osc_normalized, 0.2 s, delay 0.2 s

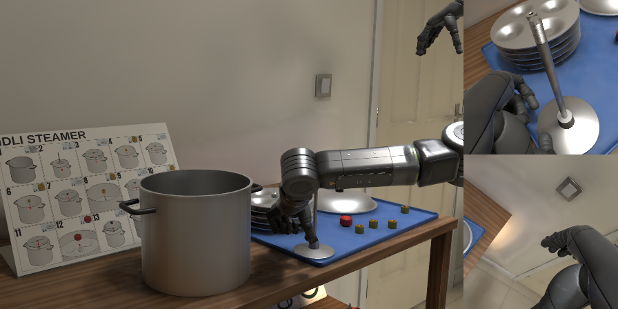R 435 41 459, 0 0 -100, 100 0 0, 96, tips 15 -12 123, 21 106 124, 4 106 125, -13 107 122, -28 104 102. L 402 645 40, -9 -33 -94, -97 25 0, 20, tips 17 -23 107, 17 -71 108, 6 -43 74, -10 -40 66, -22 -39 59. Base. Camera -234 1372 403, 76 -63 -18, -64 -77 0

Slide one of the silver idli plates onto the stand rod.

[0.000, 0.000, 0.000, 0.000, 0.000, 0.000, -1.00, 0.000, 0.000, 0.000, 0.000, 0.000, 0.000, 0.000, 0.000, 0.000, 0.000, 0.000, 0.000, 0.000, 0.000, 0.000, 0.206, -0.095, 0.095, 0.003, -0.002, 0.113, 0.59, 0.000, 0.000, 0.000, 0.000, 0.000, 0.000, 0.000, 0.000, 0.000, 0.000, 0.000, 0.000, 0.000, 0.000, 0.000, 0.000, 0.000, 0.000]
